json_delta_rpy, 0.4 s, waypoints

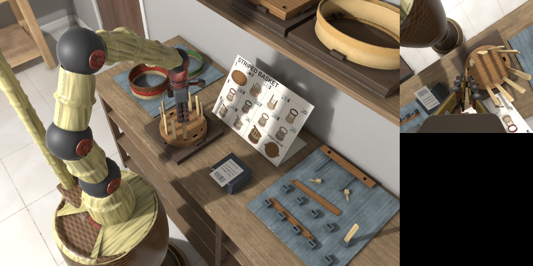R 445 71 207, -1 -2 -100, 59 81 -2, 4. Base. Camera -149 -652 1223, 44 47 -77, 70 -71 -3

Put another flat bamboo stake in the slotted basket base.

{"arm": {"position": {"x": 1.6, "y": 2.2, "z": -1.7}, "grip": 0.00}}
